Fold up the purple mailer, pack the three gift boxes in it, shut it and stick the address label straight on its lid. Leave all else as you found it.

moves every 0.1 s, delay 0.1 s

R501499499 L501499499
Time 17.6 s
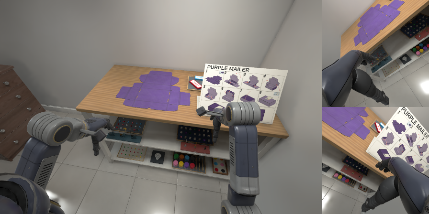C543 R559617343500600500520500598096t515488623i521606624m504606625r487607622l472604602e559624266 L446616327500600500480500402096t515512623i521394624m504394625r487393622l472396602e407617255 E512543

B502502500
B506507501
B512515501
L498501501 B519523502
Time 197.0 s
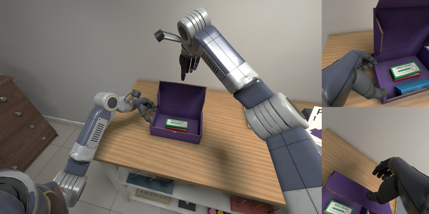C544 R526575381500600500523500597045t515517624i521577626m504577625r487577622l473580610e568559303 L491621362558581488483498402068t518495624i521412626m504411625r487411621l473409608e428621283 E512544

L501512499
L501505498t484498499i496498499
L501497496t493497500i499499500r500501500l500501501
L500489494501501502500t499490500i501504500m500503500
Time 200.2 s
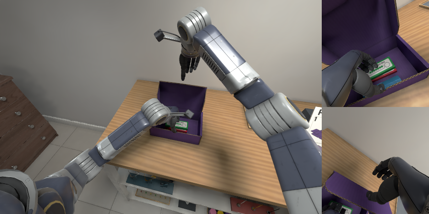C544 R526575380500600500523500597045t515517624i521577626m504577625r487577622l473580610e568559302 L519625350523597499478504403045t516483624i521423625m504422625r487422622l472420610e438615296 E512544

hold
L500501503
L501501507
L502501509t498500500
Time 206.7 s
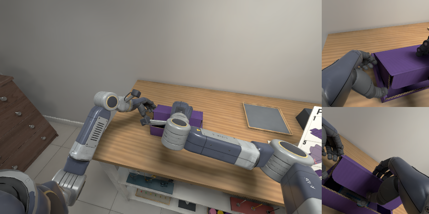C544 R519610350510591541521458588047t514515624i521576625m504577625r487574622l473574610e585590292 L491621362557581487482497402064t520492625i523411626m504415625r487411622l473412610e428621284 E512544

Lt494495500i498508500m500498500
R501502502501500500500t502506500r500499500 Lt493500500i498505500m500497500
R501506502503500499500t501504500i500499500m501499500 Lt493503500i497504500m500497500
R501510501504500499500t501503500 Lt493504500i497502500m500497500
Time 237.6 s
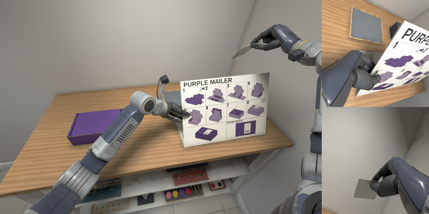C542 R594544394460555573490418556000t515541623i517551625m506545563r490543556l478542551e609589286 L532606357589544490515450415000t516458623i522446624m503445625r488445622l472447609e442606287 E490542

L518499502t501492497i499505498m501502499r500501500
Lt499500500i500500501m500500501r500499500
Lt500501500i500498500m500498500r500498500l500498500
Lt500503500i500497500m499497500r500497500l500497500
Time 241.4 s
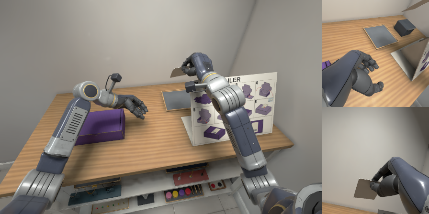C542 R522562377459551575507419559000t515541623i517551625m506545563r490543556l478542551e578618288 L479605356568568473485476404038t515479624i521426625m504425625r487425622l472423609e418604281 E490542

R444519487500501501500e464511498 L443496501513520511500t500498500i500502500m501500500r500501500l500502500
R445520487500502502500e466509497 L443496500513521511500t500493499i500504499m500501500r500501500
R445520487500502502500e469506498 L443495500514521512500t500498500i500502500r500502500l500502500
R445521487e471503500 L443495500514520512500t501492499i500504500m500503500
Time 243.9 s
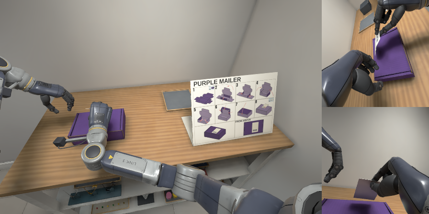C542 R433599358459547578520421558000t515541623i517551625m506545563r490543556l478542551e524615290 L396601359497600499412497454031t515476624i521430625m504430625r488429622l472427609e397571282 E490542

hold
R502509498500500499500 L512502505
R502518497500499497500 L523506513
R502520496500498497500 L532509519
R503517495 L537511520
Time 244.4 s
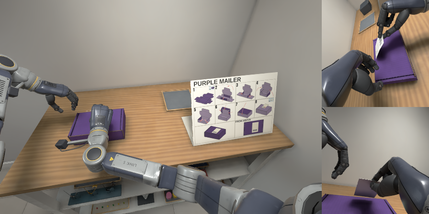C542 R433603358460548578518421558000t515541623i517551625m506545563r490543556l478542551e526616289 L400603362497600499411497454031t515476624i521430625m504430625r488430622l472427609e400572284 E490542

R502516492499499499500 L540514517
R502513490498500499500 L541515512e513511507
R502512490497500500500 L536513507
R502511491497500500500 L529512503
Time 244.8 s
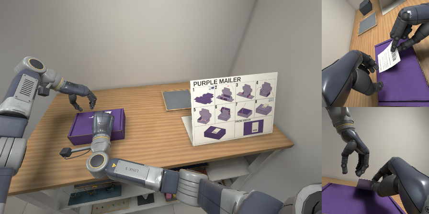C542 R433610355460550576516421560000t515541623i517551625m506545563r490543556l478542551e527618287 L416609369497600498411497454031t515476624i521430625m504430625r488429622l472427609e406575289 E490542

R502506495 L525514500
R501502498 L521516498
R501500499 L516515498
L511513498
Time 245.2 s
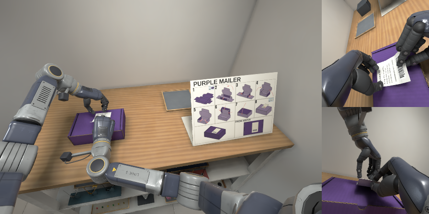C542 R434614353460552575516423562000t515541623i517551625m506545563r490543556l478542551e528619286 L427615371497600499411497454031t515476624i521430625m504430625r488430622l472427609e409582288 E490542

L507510499
L504508499
L502507499
Rt506509497i502491496 L501508498
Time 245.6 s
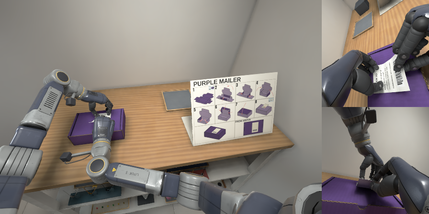C542 R434614353460552575516423562000t515541623i517551625m506545563r490543556l478542551e528619286 L431620371497600499411497454031t515476624i521430625m504430625r488430622l472427609e410585288 E490542

Rt502503499i501497499 L500509498
Rt500499500i500501500
Rt500498500i499502500 Li500498501
Rt500497500i499503500 Li500497501m500498501
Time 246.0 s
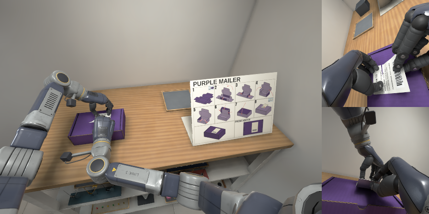C542 R433614353460552575516423562000t515540624i517552625m506545563r490543556l478542551e527619286 L431621371498600500411498454029t515476624i521432625m504431625r488429622l472427609e410586288 E490542

Rt500496500i499504500
Rt500494500i499507500m500500502r500499502l500498504 Lm499497501
Rt500493500m500499507r500498506l500499503 Li500496501m499497502
Rt501494500m500500505r500499504l501498506
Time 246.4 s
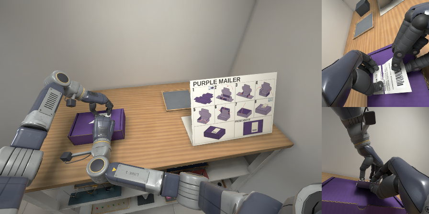C542 R433614353460552575516423562000t514535624i516555625m506545564r490543557l478541551e527619286 L431621371498600500411498454029t515476624i521432625m504432624r488429622l472427609e410586288 E490542

Rt502495501m500500503 Lm500496502
Rt502491500i499506500m500500502r500500502l500500503 Li501495502
Rt502490500i499507500m500500502l500500502
Rt503491500m500500502l500500502
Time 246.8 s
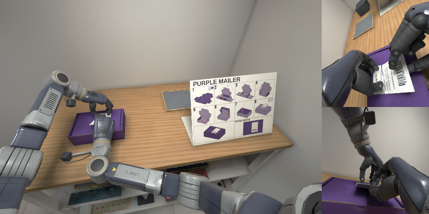C542 R434614353460552575516423562009t514528624i516560625m506544569r490541561l479539557e527619286 L431621371498600500411498454029t515476624i521432625m504431625r488429622l472427609e410586288 E490542

Rm500500502r500500502 Li501494501m500496502
R500499498t504495500i500503500m500500502
R501498493t502500500i500503500m500500502r500500502l500500501 Lm500496502
R503497489t499502500i500505500m500500502 Li500494501
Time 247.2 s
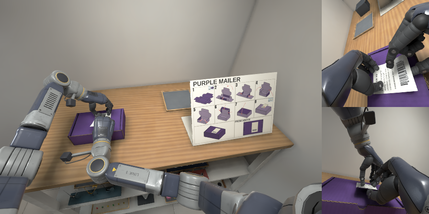C542 R433614353459552575515423562021t516519624i515566625m506544572r490541564l479539559e527619286 L430620371498600500411499454030t515476624i521431625m504430625r488430622l472427609e410586288 E490542

R504496485t498503500r500499502
R504494483t499500500i500505500m500499501 Li500494501
R505491479
R507488477t500496500i500505500e504504496 L500507498i500493501m500496502
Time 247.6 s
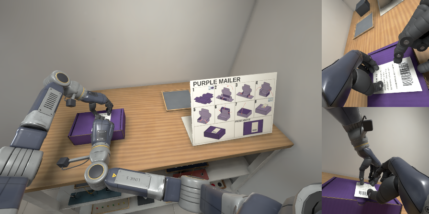C542 R435612347459552575516423562022t515521624i515572625m507544574r490540566l478539560e528621284 L430620371498600500411499454030t515476624i521431625m504430625r488429622l472427609e410586288 E490542

R511487480e507504497 L501499495
R515488485t500495500i500504500 L502492491
R518487489i500503500 L503490482i500500499
R520487490t500496500i500504500 L504493475i500505499m500502499
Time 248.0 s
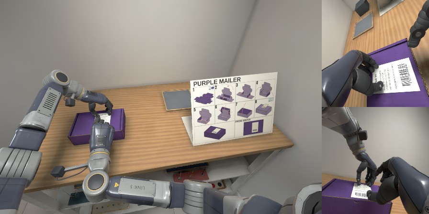C542 R439607338460552575515423562028t515517624i515577625m507543574r490540566l478539560e532623281 L431619369498600499411497454035t515476624i521425626m504427627r488430622l472427609e409586287 E490542

R521488491t500496500i500504500 L504501479m500503498
R521489493i500504500 L503507489
R520490495t500495500i500504500 L502511496i500502500m500502499e498503497
R517491495 L501512499i500501500
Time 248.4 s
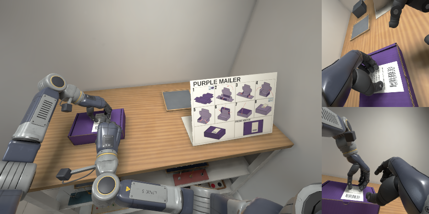C542 R448602335460552575515423562035t515513624i515581625m507543574r490540566l478539560e537627278 L432619362497600499412497454032t515476624i521429625m504429625r488430622l472427609e406593281 E490542

R511494496 L500507499
L499505498
L500498496m500499501
L501490491
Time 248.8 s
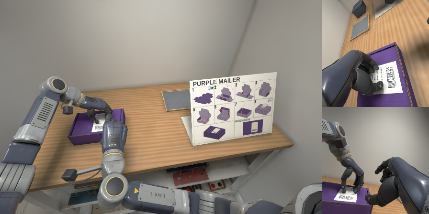C542 R452599333459552575516423562040t515509624i515584625m507543574r490540566l478539560e540628276 L432621362498600500411498454030t515476624i521431625m504431625r488430622l472427609e405593281 E490542

L503488482
L505492476
L504501480
L503508489
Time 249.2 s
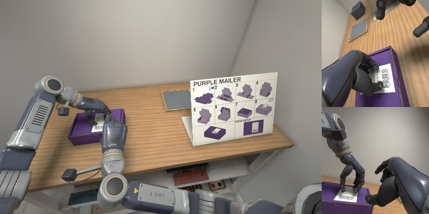C542 R452599333460552575516423562040t515509624i515584625m507543574r490540566l478539560e540628276 L433618355497600499412497453031t515476624i521430625m504430626r488430622l472427609e404596276 E490542

L502512496
L501511499
L500507500
hold
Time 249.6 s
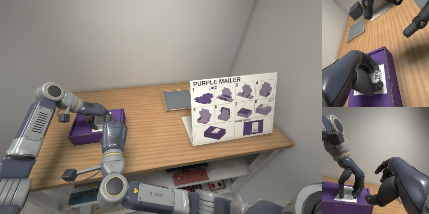C542 R452599333460552575516423562040t515509624i515584625m507543574r490540566l478539560e540628276 L434621352498600499411497454030t515476624i521431625m504431625r488430622l472427609e404599274 E490542

hold
hold
Li500498501m500498501
hold
R499500500 Lm500497501
